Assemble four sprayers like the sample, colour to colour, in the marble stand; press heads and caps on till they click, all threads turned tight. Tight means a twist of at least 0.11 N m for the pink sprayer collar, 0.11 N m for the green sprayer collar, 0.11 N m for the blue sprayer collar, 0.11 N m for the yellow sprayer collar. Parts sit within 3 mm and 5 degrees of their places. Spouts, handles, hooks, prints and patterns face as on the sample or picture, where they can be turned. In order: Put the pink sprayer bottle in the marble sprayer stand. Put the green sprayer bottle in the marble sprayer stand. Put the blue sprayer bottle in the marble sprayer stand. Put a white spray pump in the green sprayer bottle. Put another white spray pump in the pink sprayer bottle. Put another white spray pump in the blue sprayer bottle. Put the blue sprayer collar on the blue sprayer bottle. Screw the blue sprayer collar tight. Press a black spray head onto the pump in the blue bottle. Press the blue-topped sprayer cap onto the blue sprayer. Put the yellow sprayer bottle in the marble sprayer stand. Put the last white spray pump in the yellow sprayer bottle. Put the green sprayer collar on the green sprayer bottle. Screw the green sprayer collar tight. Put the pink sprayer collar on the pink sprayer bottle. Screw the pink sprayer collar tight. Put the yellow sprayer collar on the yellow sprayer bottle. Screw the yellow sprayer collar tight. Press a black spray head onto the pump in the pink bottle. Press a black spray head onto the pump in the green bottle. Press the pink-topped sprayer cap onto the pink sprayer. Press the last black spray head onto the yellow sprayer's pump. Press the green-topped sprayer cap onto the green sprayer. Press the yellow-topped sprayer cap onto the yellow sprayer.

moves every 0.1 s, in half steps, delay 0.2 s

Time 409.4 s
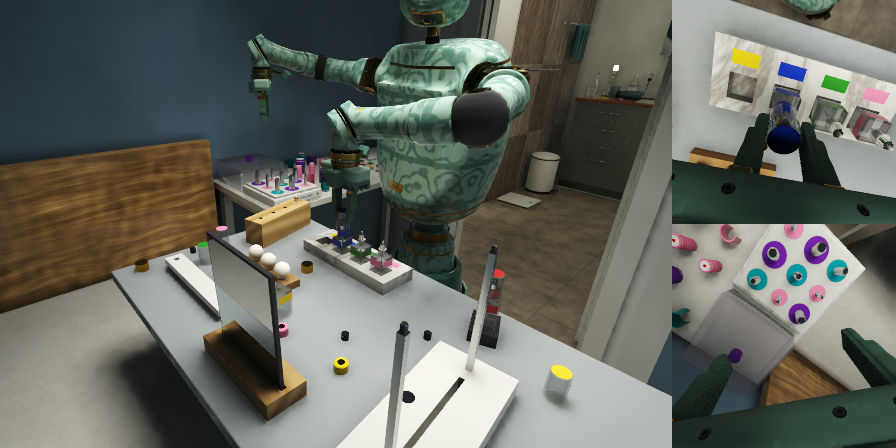C523 R438556599500600500509500400110e486517652 L506591464500600500570500429030e557523414

hold
hold
L500502500
L500506500
L502506502
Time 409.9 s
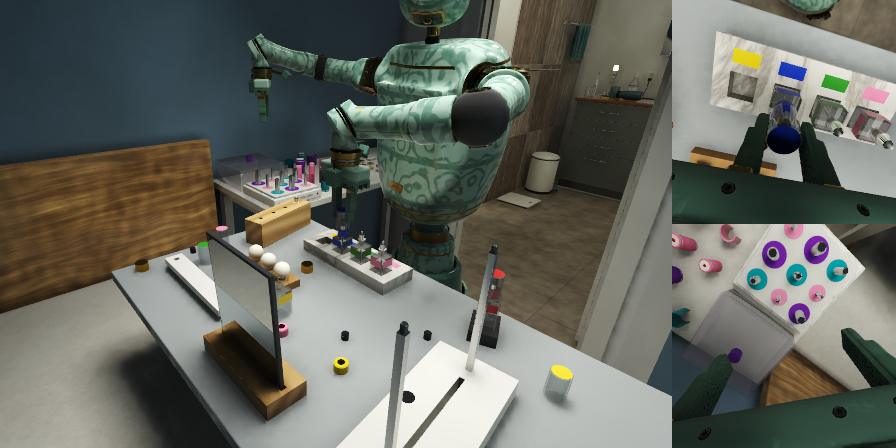C523 R438556599500600500509500400110e486517652 L505590464500600500570500429030e557523414

L502506502
hold
hold
L502502500
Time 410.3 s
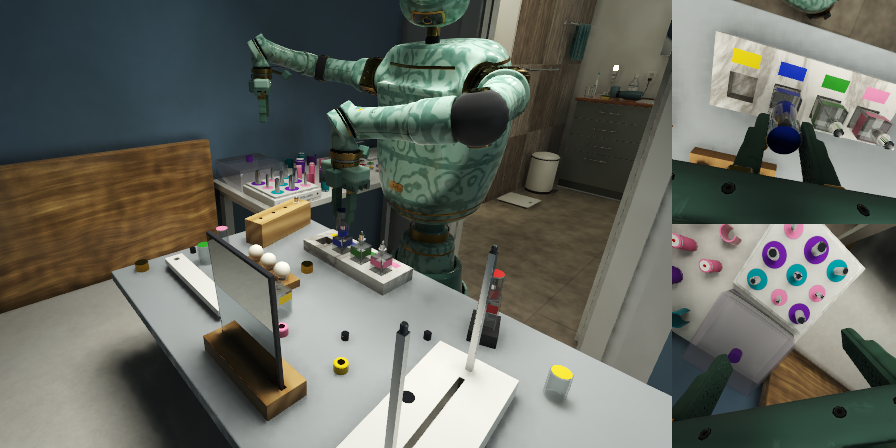C523 R438556599500600500509500400110e486517652 L505591464500600500570500429030e556523414

L502500500500500500500
L502496500
hold
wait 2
L500502502
